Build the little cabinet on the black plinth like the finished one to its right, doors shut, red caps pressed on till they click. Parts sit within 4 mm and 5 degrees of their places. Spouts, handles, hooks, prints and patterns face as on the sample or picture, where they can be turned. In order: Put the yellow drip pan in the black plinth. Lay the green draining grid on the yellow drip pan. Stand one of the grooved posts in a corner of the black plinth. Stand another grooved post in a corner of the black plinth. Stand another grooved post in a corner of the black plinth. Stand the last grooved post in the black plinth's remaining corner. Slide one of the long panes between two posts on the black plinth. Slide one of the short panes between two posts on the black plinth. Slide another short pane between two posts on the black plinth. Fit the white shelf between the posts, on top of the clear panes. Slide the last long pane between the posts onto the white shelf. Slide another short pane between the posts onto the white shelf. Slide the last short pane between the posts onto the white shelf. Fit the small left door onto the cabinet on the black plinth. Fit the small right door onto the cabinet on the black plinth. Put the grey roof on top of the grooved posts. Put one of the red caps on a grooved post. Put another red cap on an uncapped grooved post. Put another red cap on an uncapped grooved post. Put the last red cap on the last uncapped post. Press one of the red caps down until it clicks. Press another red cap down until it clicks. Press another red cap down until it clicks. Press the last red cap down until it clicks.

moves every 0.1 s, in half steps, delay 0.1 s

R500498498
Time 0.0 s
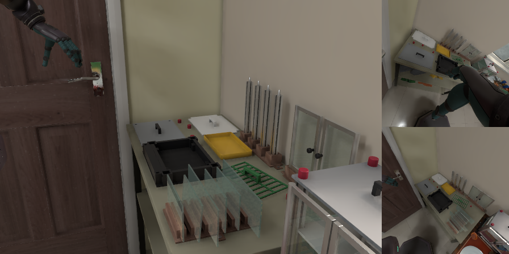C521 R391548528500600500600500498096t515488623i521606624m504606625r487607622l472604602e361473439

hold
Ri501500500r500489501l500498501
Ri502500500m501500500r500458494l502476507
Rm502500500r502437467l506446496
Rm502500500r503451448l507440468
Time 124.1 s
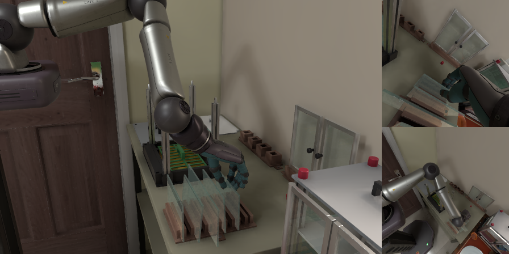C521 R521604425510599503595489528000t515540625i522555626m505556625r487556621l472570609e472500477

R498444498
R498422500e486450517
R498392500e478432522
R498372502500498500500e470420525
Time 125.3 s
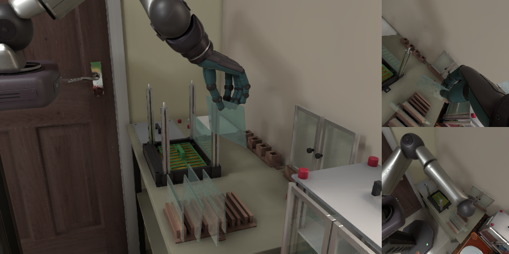C521 R518553432511599503585489552000t515540625i521555626m505556625r487556621l472570609e458469485

R455426601498448498500e442448544
R450442609498448498500
R449456615498448496500
R447468620498448496500
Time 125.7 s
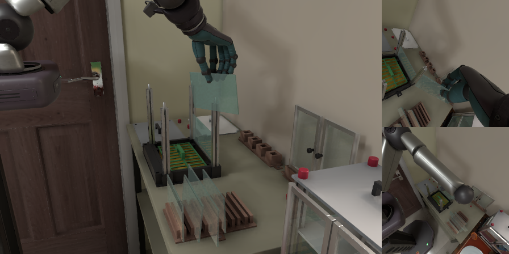C521 R511542448511599504567490574000t515540625i521555626m505556625r487556621l472570609e449461491

R447476622498448496500
R445478624498448496500
R445480624498448496500e434474544
R445480622498448496500e434478542
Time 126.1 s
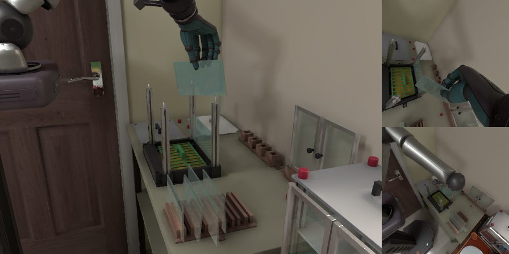C521 R503538468512599505543490590000t515540625i521555626m505556625r487556621l472570609e438454498

R447480622500448496500e436480540
R447480622500448496500
R447480622500448496500
R445480622500448496500
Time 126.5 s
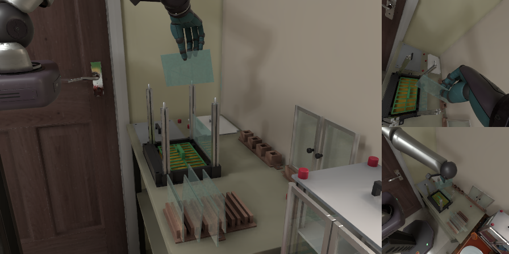C521 R495535488512599508516490598000t515540625i521555626m505556625r487556621l472570609e427451505

R445480620500448496500
R447480620502448496500
R449480617502452496500e446492521
R450484611502456498500
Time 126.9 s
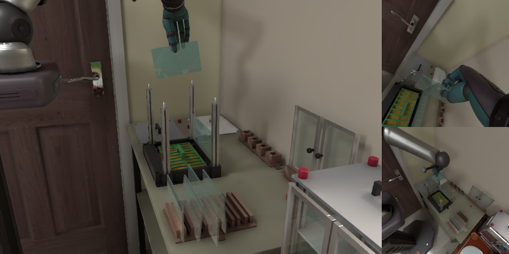C521 R487532507512599511488491599000t515540625i521555626m505556625r487556621l472570609e417447508

R457502597502466498500
R465524576502476498500
R478538548
R488540523
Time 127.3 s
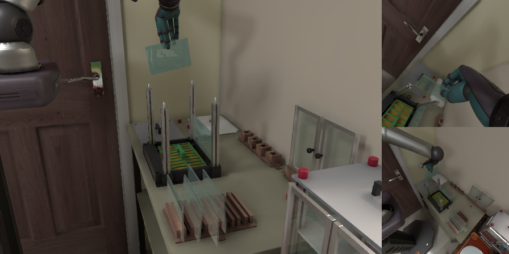C521 R480533523511598513469491595000t515540625i521555626m505556625r487556621l472570609e410447512

R493528507500498500500
hold
R498504498
hold
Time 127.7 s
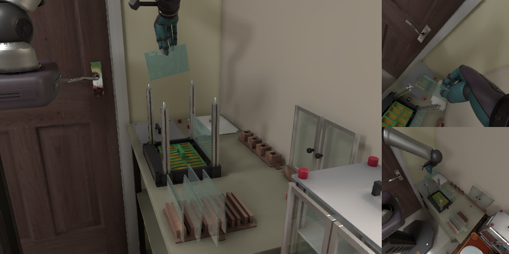C521 R479537525511598514468491594000t515540625i521555626m505556625r487556621l472570609e411449514

hold
hold
hold
hold
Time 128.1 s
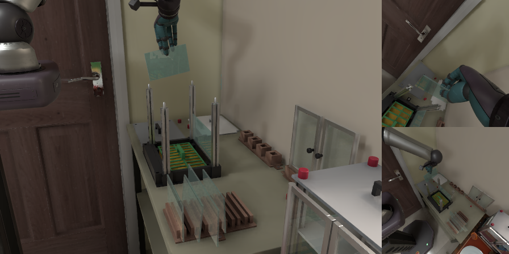C521 R479537525511598514468491594000t515540625i521555626m505556625r487556621l472570609e411449514

R497498494
hold
hold
hold
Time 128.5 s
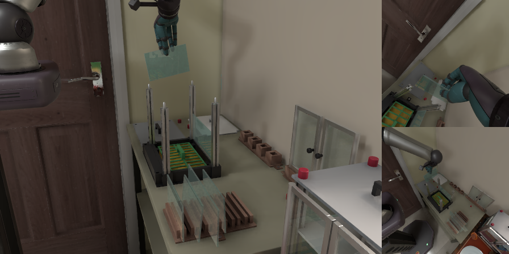C521 R479538525511598514468491594000t515540625i521555626m505556625r487556621l472570609e411449514

hold
R500500498498502500500
R502504498494504499500
R502506502488506499500
R502510502484508498500
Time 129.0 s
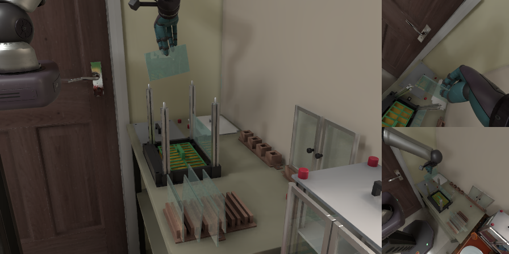C521 R479538525511599512469492595000t515540625i521555626m505556625r487556621l472570609e411449514

R502514502
R500520500492504499500
R500522498
R500520498
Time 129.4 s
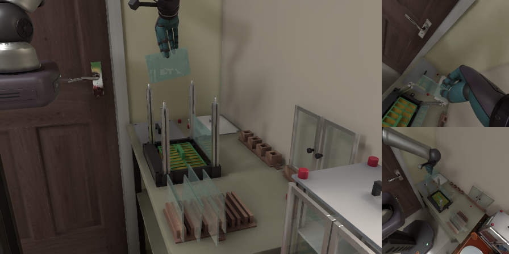C521 R480540525512599505472499596000t515540625i521555626m505556625r487556621l472570609e409451516

hold
hold
hold
hold
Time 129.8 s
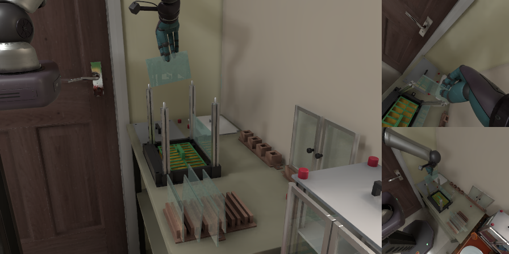C521 R480543525512599504472499596000t515540625i521555626m505556625r487556621l472570609e410452517

R498500498
R498502498498502498500
R498506498
R498508498
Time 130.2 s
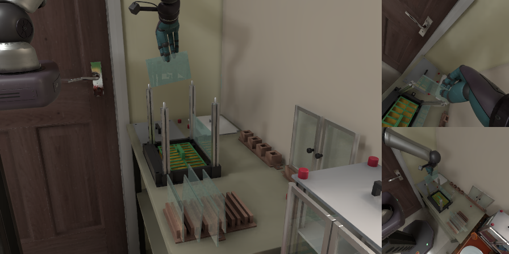C521 R480543525512599504472499596000t515540625i521555626m505556625r487556621l472570609e410452517

R498510498500500500500
R498512498
R500512496500500502500
R502510498499500506500
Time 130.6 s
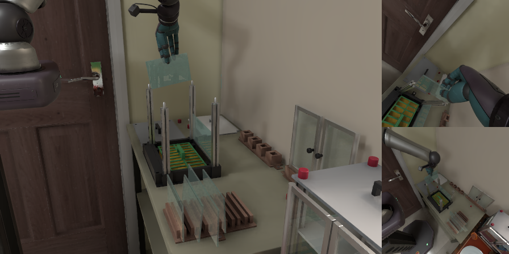C521 R480545525513599503473500596000t515540625i521555626m505556625r487556621l472570609e410452518

R506510499497500510500
R510512501496500516500
R514516503494500519500
R516518502494500521500
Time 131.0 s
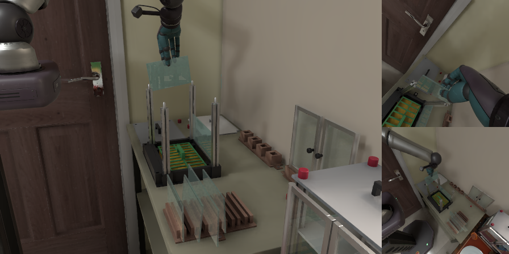C521 R481547525508600502473500596000t515540625i521555626m505556625r487556621l472570609e413455519

R512514501
hold
R502502498500500504500
hold
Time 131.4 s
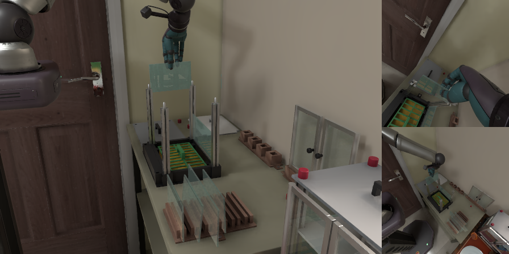C521 R483549526499600499473501596000t515540625i521555626m505556625r487556621l472570609e418459520

hold
hold
R498510496
R498526496e507520513
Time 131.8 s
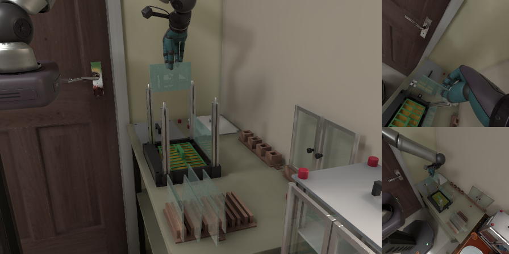C521 R483550526498600499473500596000t515540625i521555626m505556625r487556621l472570609e419459520

R498554496
R500578496
R500594496
R500602496
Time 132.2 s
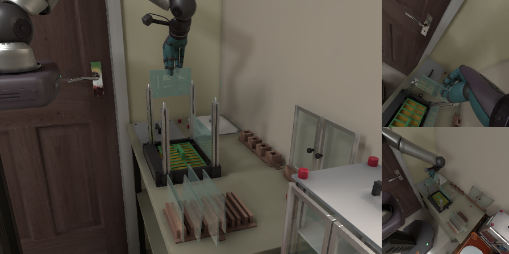C521 R483556526498600499473500596000t515540625i521555626m505556625r487556621l472570609e421463523

R500604496
R498606496500500500500
R500606496
R500604496e538570516
